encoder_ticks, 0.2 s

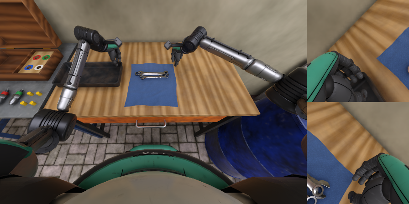R joints 71 38 -72 87 45 -61 42, 621 -128 864, 1 0 -100, 98 18 1, 22, tips 15 28 124, 21 65 126, 4 65 125, -13 66 121, -27 68 109. L joints 39 22 -18 92 25 -80 9, 609 207 878, -1 0 -100, -99 15 1, 22, tips 15 -28 124, 21 -65 126, 4 -65 125, -12 -66 122, -27 -68 109. Torso joints 250. Base. Head 0 54. Camera 121 0 1284, 48 0 -88, 0 -100 0
2852,2477,1230,3038,2563,1357,2527,22,15,28,124,21,65,126,4,65,125,-13,66,121,-27,68,109,2497,2297,1848,3090,2332,1135,2154,22,15,-28,124,21,-65,126,4,-65,125,-12,-66,122,-27,-68,109,250,0,0,2048,2048,2668

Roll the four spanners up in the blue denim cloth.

2853,2454,1228,3000,2565,1372,2511,22,15,28,125,21,66,126,4,65,125,-13,67,121,-27,68,109,2520,2264,1820,3046,2310,1158,2159,22,15,-28,124,21,-66,126,4,-65,125,-12,-66,122,-27,-68,109,250,0,0,2048,2048,2667
